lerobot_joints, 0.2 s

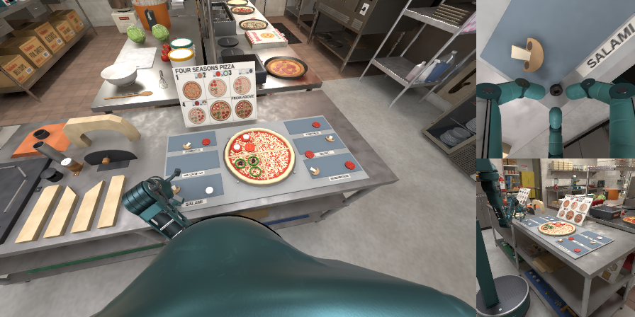R joints -43 12 131 -20 -106 -162, 362 216 33, 0 0 -100, -97 -22 0, 31, tips 0 -24 137, 21 12 137, -21 12 137. Torso joints 626. Base. Head -10 55. Camera 101 -13 650, 56 -10 -82, -18 -98 0
{"j1.pos": -43.2, "j2.pos": 12.4, "j3.pos": 130.9, "j4.pos": -19.8, "j5.pos": -106.3, "j6.pos": -161.8, "grip.pos": 21, "thumb_x.pos": 0.0, "thumb_y.pos": -24.4, "thumb_z.pos": 136.6, "index_x.pos": 20.5, "index_y.pos": 11.9, "index_z.pos": 136.8, "middle_x.pos": -20.7, "middle_y.pos": 12.0, "middle_z.pos": 136.7, "t1.pos": 625.7, "forward.pos": 0.0, "left.pos": 0.0, "turn_left.pos": 0.0, "pan.pos": -10.5, "tilt.pos": 55.0}

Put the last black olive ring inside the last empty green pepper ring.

{"j1.pos": -43.3, "j2.pos": 10.7, "j3.pos": 129.2, "j4.pos": -19.6, "j5.pos": -103.1, "j6.pos": -160.6, "grip.pos": 21, "thumb_x.pos": 0.0, "thumb_y.pos": -24.3, "thumb_z.pos": 136.6, "index_x.pos": 20.6, "index_y.pos": 12.0, "index_z.pos": 136.7, "middle_x.pos": -20.5, "middle_y.pos": 11.9, "middle_z.pos": 136.6, "t1.pos": 625.8, "forward.pos": 0.0, "left.pos": 0.0, "turn_left.pos": 0.0, "pan.pos": -10.4, "tilt.pos": 55.0}
